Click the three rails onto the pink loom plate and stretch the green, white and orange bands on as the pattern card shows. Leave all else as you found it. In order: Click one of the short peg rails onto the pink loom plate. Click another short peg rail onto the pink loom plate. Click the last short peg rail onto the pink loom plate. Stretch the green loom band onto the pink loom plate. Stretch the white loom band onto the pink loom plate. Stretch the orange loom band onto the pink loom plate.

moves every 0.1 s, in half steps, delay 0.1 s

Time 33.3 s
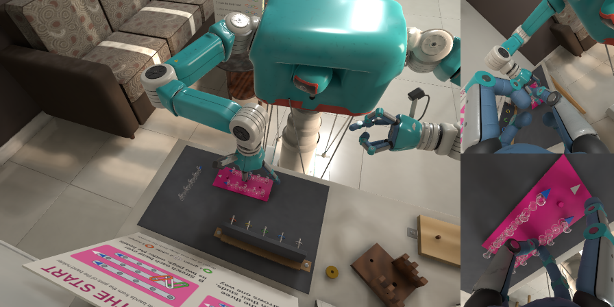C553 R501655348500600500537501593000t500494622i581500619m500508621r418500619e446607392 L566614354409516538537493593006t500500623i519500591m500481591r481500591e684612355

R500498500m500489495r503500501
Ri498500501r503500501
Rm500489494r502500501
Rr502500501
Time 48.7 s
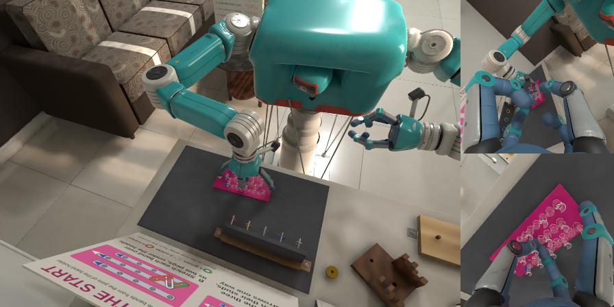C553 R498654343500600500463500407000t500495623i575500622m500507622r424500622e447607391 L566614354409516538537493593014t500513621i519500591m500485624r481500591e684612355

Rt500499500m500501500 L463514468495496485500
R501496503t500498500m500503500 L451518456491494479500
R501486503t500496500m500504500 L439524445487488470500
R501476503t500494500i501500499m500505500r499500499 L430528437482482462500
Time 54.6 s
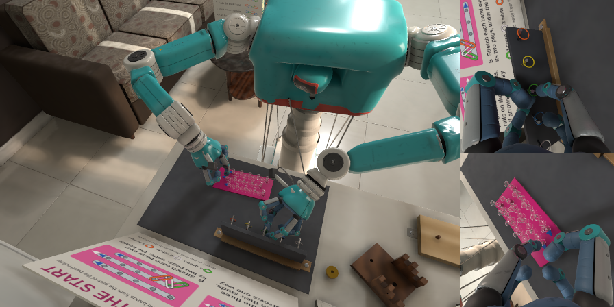C553 R484650347547587483418550529006t500500623i520500591m500519591r481500591e427611419 L512646304430551449481555582002t500504620i519500591m500489623r481500591e618595336

hold
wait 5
R501500503
R501506503
R499510502
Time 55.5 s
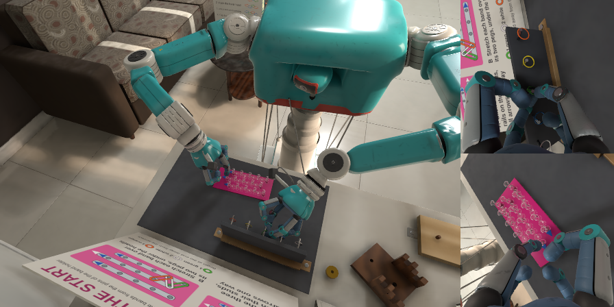C553 R484650347547587483418550529006t500500623i520500591m500519591r481500591e427611419 L512646304430551449481555582000t500503620i519500591m500492622r481500591e618595336

R500512500
R500518500
R499522502t500501501
R499528502t500501500
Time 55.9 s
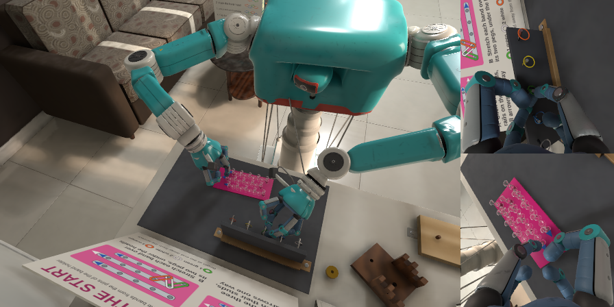C553 R485651347548586483419551529006t500500622i520500591m500519591r481500591e427612419 L513646305430551449481555581000t500503620i519500591m500492622r481500591e618595336

R499532502t500501501
R499534502t500500501
L498500499
hold
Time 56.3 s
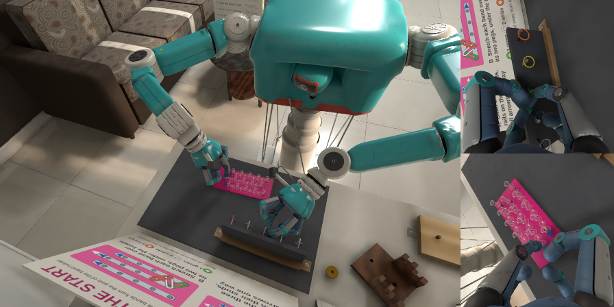C553 R484650347548586482419552528006t500500623i520500591m500519591r481500591e427612419 L513646305430551449481555581000t500503620i519500591m500492622r481500591e618595336

hold
L502496508
R500536500 L506492517502498501500
L507492520509496505500
L507494520517492507500
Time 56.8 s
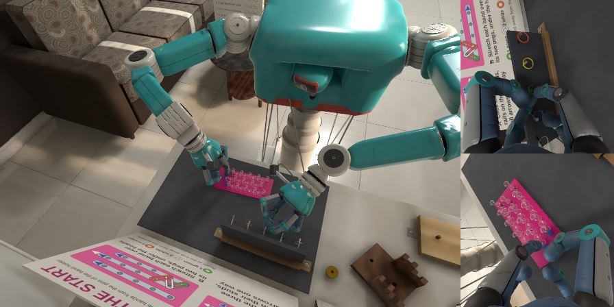C553 R484650347548586482419552528006t500500623i520500591m500519591r481500591e427612420 L513645307430551449480554582000t500503620i519500591m500492622r481500591e619595336

L504494521533484512500
Rt500499501 L501492522547476518500
L501492523562468524500e508506498
L500492525573460526500
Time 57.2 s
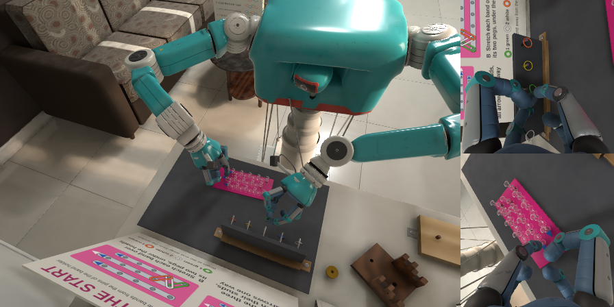C553 R484650347548586482419552528006t500500623i520500591m500519591r481500591e427612419 L515644312431555453466532588000t500503620i519500591m500492622r481500591e621596336

L496492523577454523500
L494492522578452521500
L494494522576450520500
L495494520575446518500
